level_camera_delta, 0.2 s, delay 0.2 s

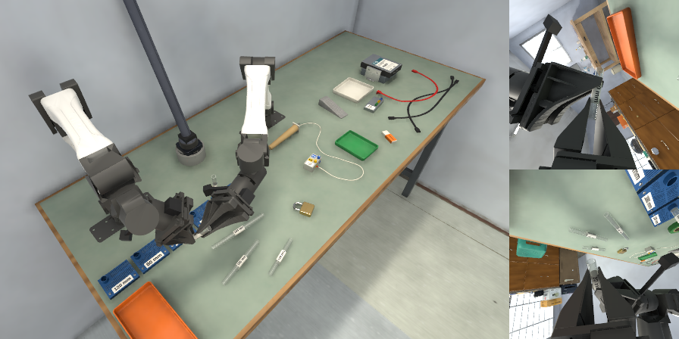R -165 644 385, 70 70 12, -14 -2 99, 15. L -133 625 391, -51 14 -85, 61 75 -24, 13. Camera 797, -2 73 68, 100 3 0

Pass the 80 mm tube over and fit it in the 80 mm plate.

R499500501500500500519 L501500500500500500490
